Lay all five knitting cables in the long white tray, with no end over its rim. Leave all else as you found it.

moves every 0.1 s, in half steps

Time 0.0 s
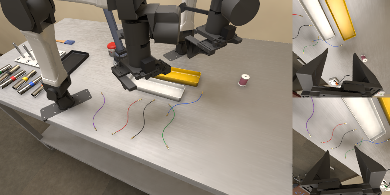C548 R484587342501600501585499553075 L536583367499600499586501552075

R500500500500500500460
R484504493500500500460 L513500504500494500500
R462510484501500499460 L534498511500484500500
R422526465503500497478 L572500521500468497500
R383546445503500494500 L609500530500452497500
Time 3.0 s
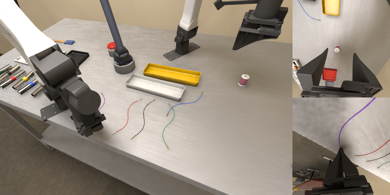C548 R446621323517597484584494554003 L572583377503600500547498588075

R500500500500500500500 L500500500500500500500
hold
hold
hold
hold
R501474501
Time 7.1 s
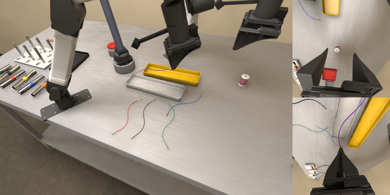C548 R514590360526596508495493600002 L572583377503600500547498588075

R511592500
R518602501
R525604503503498489500
R531594503
R533582504
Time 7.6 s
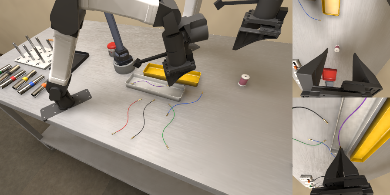C548 R513608360523597509496492600002 L572583377503600500547498588075

R533566504
R528550503
R524534501
R520522500500498492511
hold
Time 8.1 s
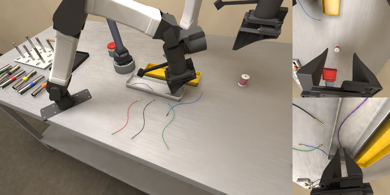C548 R515618361527596509495492600013 L572583377503600500547498588075

hold
hold
hold
R503506500501498499500
hold
hold
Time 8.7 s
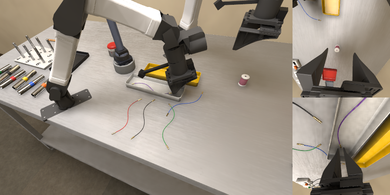C548 R516618361528595509495492600013 L572583377503600500547498588075

R501482501
R500462500
R499440496500500500500
R493430484501508504509
R483440458503526511500
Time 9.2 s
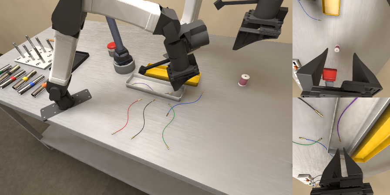C548 R518613360531595509495492600013 L572583377503600500547498588075

R472458421503548520500
R457480384506576528500
R449496353509598534500
R440510330514616540500
R439516320517626540500
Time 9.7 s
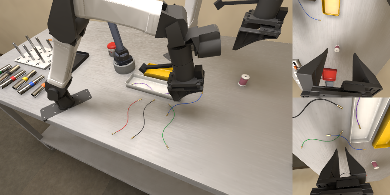C548 R515607338523597502536490593022 L572583377503600500547498588075

R440518328523626537500
R440520345524618532500
R449518381523598525500
R457514421521576521500
R472508463517550514500
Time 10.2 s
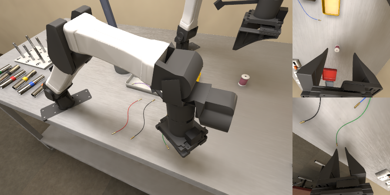C548 R507610306509600501587491549022 L572583377503600500547498588075

hold
hold
R497500508
hold
hold
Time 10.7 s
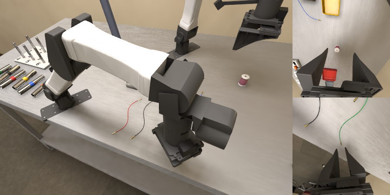C548 R505611305506600505592493538022 L572583377503600500547498588075

R500520503
R501538501
R501552499
R507554496
R510546493
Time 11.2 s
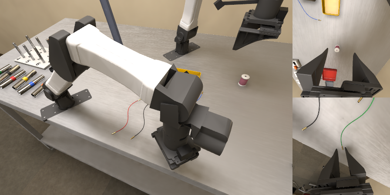C548 R504616305503600506592494538022 L572583377503600500547498588075

R513538493
R511528491
R510522493
hold
hold
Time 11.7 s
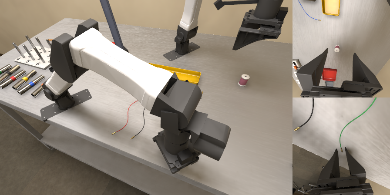C548 R505621304505600506593493537022 L572583377503600500547498588075

R506510497500500497478
hold
hold
hold
hold
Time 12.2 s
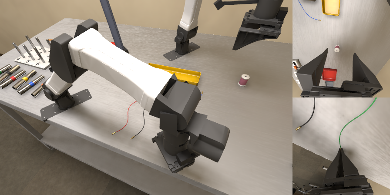C548 R504621304504600506593494537002 L572583377503600500547498588075

hold
R510472499
R511434497499502496500
R513386496494502489500
R501358504493500484500
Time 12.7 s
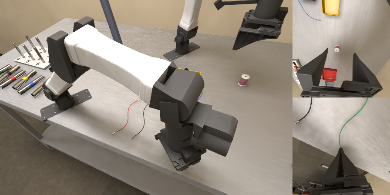C548 R508612302510599502592490538002 L572583377503600500547498588075

R492356523493490484500
R489372545491478486500
R496398581490456490500
R502418615487432493500
R510432646484410496500
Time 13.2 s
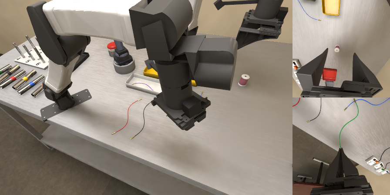C548 R509589314521598498581484556002 L572583377503600500547498588075

R516446665483394497500
R516464677482384499500
R513478680483380500500
R507488668486384497500
R507492646489394497500
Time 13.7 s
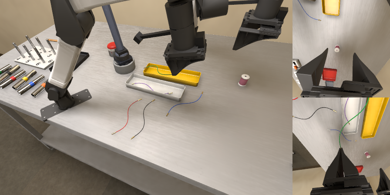C548 R514584349523597505527489596002 L572583377503600500547498588075

R503496610492414497500
R502496581496434496500
R496500547497456500500
hold
hold
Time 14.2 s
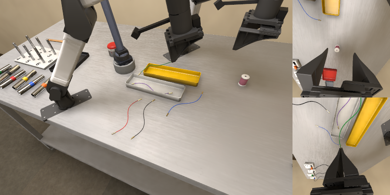C548 R514583362523597509494492599002 L572583377503600500547498588075

R496502504
hold
hold
R497502500501498501500
hold
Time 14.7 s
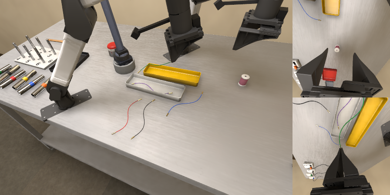C548 R514583362523597510492492599002 L572583377503600500547498588075

hold
hold
hold
R499506501
R500510500
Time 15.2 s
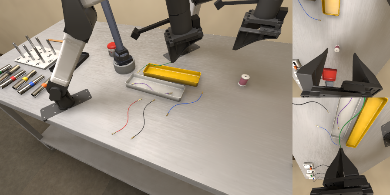C548 R514583362522597510492492599002 L572583377503600500547498588075

R503510500
R508510500501498499500
R513518499500498500500
R514534497500498503500
R517560494500498508500
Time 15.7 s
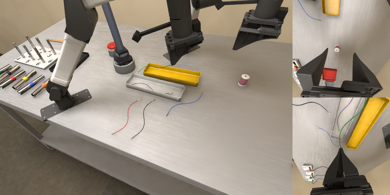C548 R514587361520598509492492599002 L572583377503600500547498588075

R520582494500498511500
R520598494500498514500
R521608496500498514500
R518606499501498513500
R516600501500498511500
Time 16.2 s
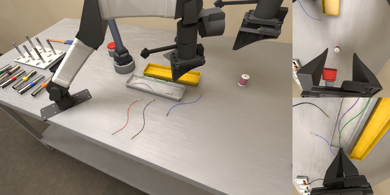C548 R516603361509599509493492599002 L572583377503600500547498588075

R511586503500498508500
R510574501501498507500
R508556500501500504500
R507544499500500503500
R507530499
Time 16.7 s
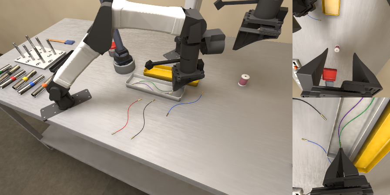C548 R517616361503600509494491599002 L572583377503600500547498588075

R506520500500498500511
hold
hold
hold
R503506500
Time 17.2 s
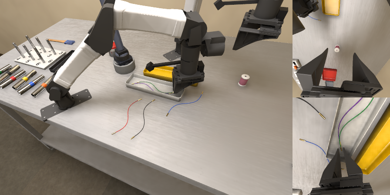C548 R517618361503600509494491599013 L572583377503600500547498588075

hold
hold
hold
hold
R503484500
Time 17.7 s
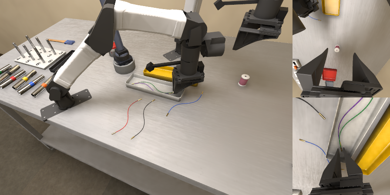C548 R517618361502600509494491599013 L572583377503600500547498588075

R503464500
R496444499500496500500
R476438499501492501509
R432450494500480500500
R387464492501464493500
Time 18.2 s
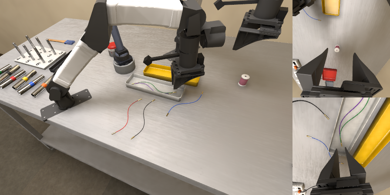C548 R513609360503600509490491599022 L572583377503600500547498588075

R351486487501450484500
R349508485504440473500
R377518482504440467500
R417518485506448466500
R469514489506462472500
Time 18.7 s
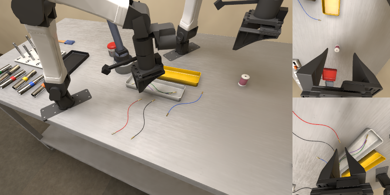C548 R483609357505599511465491593022 L572583377503600500547498588075

hold
R517504500
hold
R511502503501494493500
R510518501
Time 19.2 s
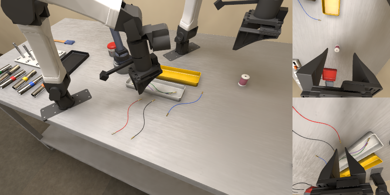C548 R483610357512598513455493589022 L572583377503600500547498588075

R510536501503496497500
R511552503504496496500
R514558503
R517550503
R520538503
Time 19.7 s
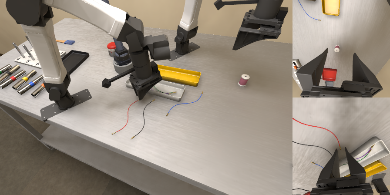C548 R483619357511598515454492589022 L572583377503600500547498588075

R518526501
R514518500
hold
R508510500501498496478
hold
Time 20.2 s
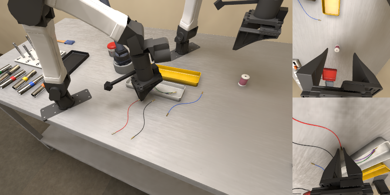C548 R484620356513598514454493588003 L572583377503600500547498588075

hold
hold
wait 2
R507476504
R506442506
R506398506
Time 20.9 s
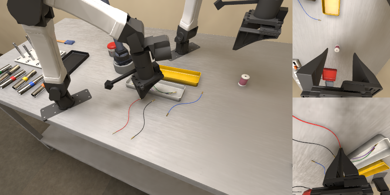C548 R485619357514598515454494588002 L572583377503600500547498588075

R497368503501502501500
R493370504503512508500
R493388504506526514500
R506408506509552520500
R521424507513580521500
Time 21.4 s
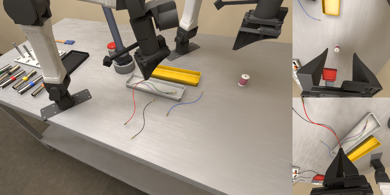C548 R491596357520597514460495591002 L572583377503600500547498588075

R538436513514608520500
R551446517514630520500
R559462520516644518500
R564478518514652517500
R562494514513650516500
